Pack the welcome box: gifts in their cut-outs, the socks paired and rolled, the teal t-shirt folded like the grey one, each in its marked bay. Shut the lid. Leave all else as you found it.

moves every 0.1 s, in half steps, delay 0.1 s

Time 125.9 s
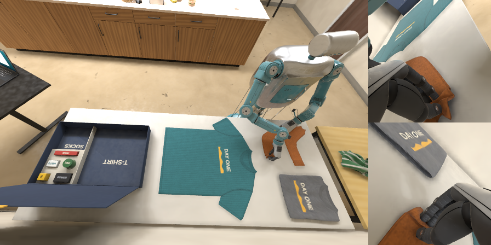C561 R679762323500600500490500401010t515532625i521556626m504558625e623712393 L715762380500600500590500544004t515464624i521446626m504444625e794723433

Rt500506500i500493499m500495500 L498502499t500495500i500506499m500505500
Rt500506500i500493498m500495500 Lt500493500m500505500
Rt500507500i500494498m500494500 Lt500497500m500505500
Rt500503499i499497499m500494499 Lt501491497i499506498m501503499
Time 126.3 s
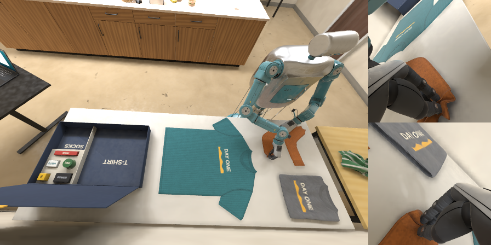C561 R679762324500600500490500401001t515536625i522551626m504553626e623712394 L715762380500600500590500544000t515464626i522449626m504449626e793723433

R498504499t500506498i499497499m500498499 Lt502480493i498513495m501506497
Rt501517494i498489496m501495497 Lt503471488i498518492m501509495
Rt503527490i498483493m501493496 Lt503468486i498520490m501510494
Rt504532487i498480491m501490495 Lm501510495
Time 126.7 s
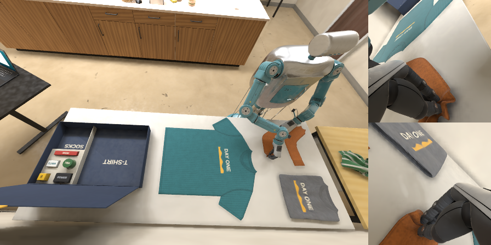C561 R679762324500600500490500401000t515536625i521551626m504551626e623712394 L715762380500600500590500544000t514464626i520450626m504450626e793723433

hold
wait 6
R500492500 L500492500
R503480499 L503478499
R506462496 L507462499
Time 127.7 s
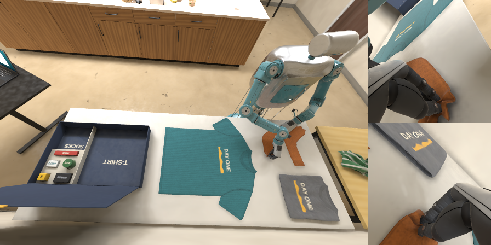C561 R679761324500600501490501401000t515537625i521550626m504550626e623712394 L715761380500600500590500544000t515464626i521449626m505450626e793723433

R511450496 L509452500500498500500
R516446499 L513448500
R521450499500498500500 L518450500500498500500
R526452497 L522452500
